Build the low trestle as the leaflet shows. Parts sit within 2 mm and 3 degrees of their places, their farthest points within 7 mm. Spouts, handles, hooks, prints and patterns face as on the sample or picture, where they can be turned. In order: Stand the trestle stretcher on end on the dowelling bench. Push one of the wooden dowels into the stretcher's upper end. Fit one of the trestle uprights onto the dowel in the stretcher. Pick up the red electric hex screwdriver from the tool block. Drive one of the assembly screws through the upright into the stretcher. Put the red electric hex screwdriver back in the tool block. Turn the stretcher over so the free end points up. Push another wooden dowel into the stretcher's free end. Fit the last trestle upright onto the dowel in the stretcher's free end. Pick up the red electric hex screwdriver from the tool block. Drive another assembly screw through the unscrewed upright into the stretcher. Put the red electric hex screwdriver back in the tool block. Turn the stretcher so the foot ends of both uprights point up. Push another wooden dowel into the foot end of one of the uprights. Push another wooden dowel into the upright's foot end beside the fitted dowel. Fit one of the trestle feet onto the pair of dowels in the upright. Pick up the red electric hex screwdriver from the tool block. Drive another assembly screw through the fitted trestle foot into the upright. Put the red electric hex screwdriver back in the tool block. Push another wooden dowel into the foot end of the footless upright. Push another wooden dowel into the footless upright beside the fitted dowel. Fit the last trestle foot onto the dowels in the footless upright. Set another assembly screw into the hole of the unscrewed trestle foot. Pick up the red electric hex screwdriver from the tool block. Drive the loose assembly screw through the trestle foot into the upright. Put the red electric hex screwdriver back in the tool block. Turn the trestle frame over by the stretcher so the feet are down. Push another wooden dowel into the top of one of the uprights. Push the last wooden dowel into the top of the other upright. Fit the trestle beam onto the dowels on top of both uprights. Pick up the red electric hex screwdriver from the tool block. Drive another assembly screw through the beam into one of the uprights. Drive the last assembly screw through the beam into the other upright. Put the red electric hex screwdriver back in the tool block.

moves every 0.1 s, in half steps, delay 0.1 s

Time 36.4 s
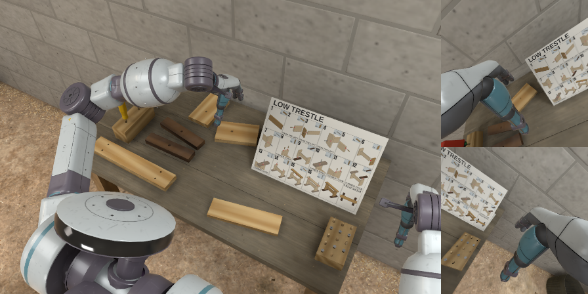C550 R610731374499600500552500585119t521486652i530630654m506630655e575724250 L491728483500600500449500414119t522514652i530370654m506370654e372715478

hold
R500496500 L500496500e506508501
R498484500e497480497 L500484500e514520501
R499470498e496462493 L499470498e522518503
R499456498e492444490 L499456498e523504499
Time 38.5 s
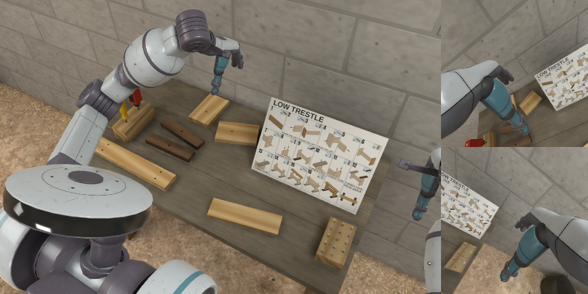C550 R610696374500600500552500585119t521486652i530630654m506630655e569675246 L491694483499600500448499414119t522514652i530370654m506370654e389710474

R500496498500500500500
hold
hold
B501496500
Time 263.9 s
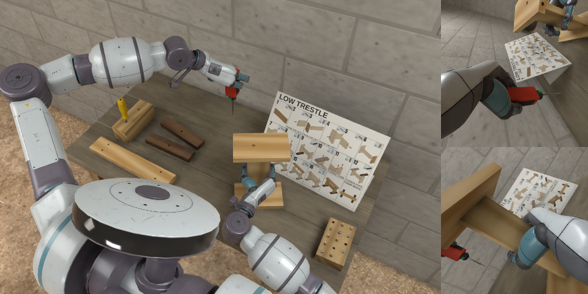C550 R514768452482501598598501518025t522529650i530581651m506568651e576789318 L502720504532570563411500545035t522471653i530416654m506415654e356670450

L583500429500494500500t507449479m500520493e564468517
L585496430500494500500e567486522
L583498429500494500500e571494523
L583500429500494498500e573488520
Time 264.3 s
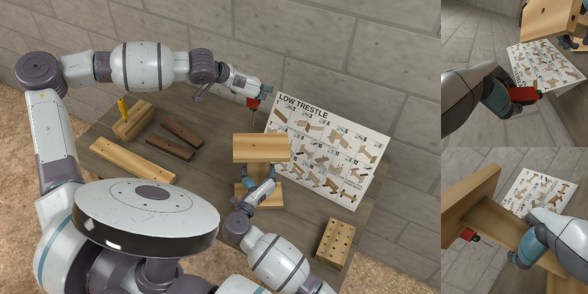C550 R514768452482501598598501518025t522529650i530581651m506568651e576789319 L518720490529570565409499541035t524471653i530416654m505416654e371666455

L583498429500496498500e581480515
L583500429498496500500e585484514
L583498429500494500500t504449478m501518493e592486512
L583498429500494498500e595488508
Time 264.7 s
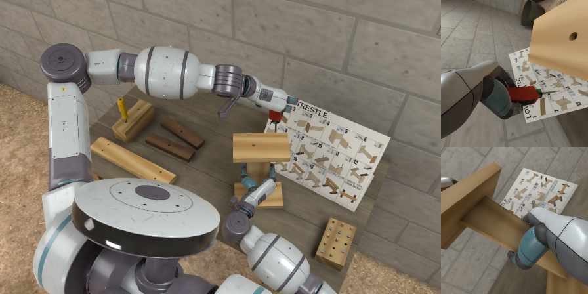C550 R514768452482501598598501518025t522529650i530581651m506568651e576789318 L537720476526571566407500537035t524471653i530416654m505416654e390662458

L581500429500494498500e596490504
L577500426500494500500e597490501
L572504421500494500500e596490496
L568506415500494498500e595492492
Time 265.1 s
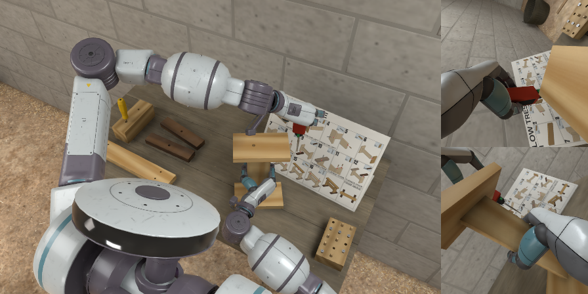C550 R514768452482501598598501518025t522529650i530581651m506568651e576789318 L556720458523570567405500532035t524471653i530416654m505416654e411660458

L561512410500494498500e593496489
L555514406502496500500t503449478e592496485
L548516404502496500500e589498482
L540520403500494500500e588498478
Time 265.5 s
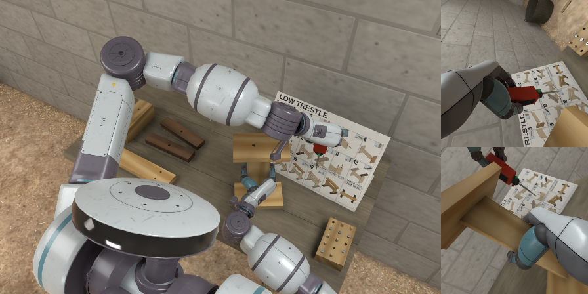C550 R514768452482501598598501518025t522529650i530581651m506568651e576789318 L567723440520570569404500528035t524471653i530416654m505416654e432659455

L532520401500494498500e584498475
L527524397500494498500e585500471
L523526396500494500500e586502467
L523526396500494500500e590502460
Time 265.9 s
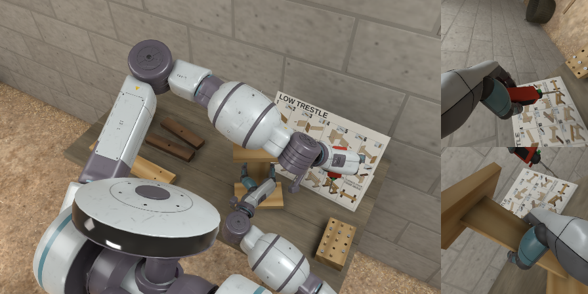C550 R514768452482501598598501518025t522529650i530581651m506568651e576789318 L575729416517570570403501523035t524471653i530416654m505416654e451659449

L524524399500494500500e588504457
L524526401500494500500e587506453
L518530416500496500500t502449478e574508458
L513534437500498500500
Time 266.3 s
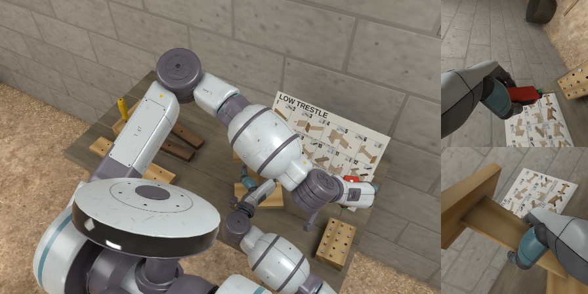C550 R514768452482501598598501518025t522529650i530581651m506568651e576789319 L579735397514570570402500519035t523471653i530416654m505416654e469661439

L506534468
L500532490
L498518500500500500500
hold
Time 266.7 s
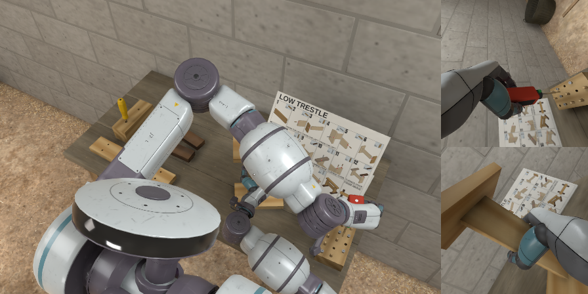C550 R514768452482501598598501518025t522529650i530581651m506568651e577789318 L581742391513570570402501518035t523471653i530416654m505416654e474664437

hold
hold
hold
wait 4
L501500513
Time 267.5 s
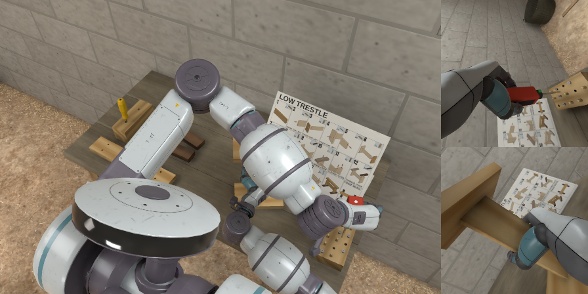C550 R514768452482501598598501518025t522529650i530581651m506568651e577789318 L581742391513570570402500518035t523471653i530416654m505416654e474665437

Ri499484497m500489496 L500502525
L500504533e483500512
L501506531e485502511
L502510519e492506508
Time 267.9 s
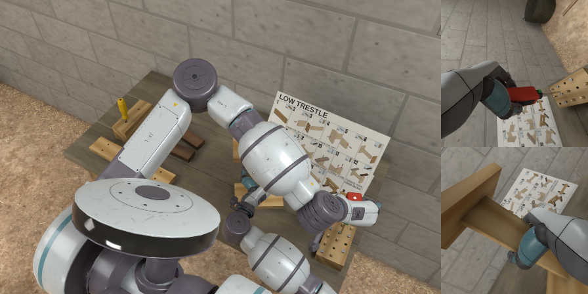C550 R514767452482501598598501518025t522529650i530582652m505567651e577789318 L581743396513570571402500518035t523471653i530416654m505416654e471665440

L501514506e501510502
L500512500e502504500
L499510498
hold
